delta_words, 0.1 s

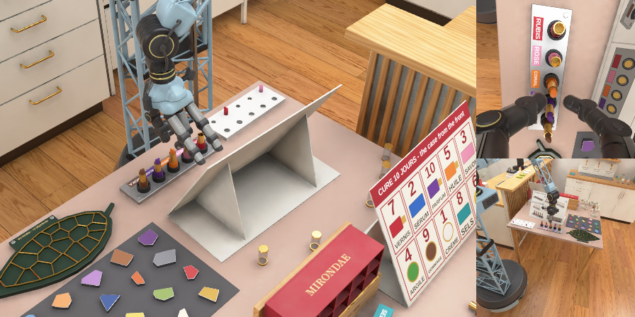R -142 1018 1176, 7 100 -6, 77 -9 -64, 22, tips 0 -24 176, 30 124 157, 0 21 178, -30 123 158. Base. Camera 1982, 1 68 74, 100 -2 0

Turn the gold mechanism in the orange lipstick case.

R down 4 cw 2 open 1t500500500i500500500m500500500r500502499 B500500500
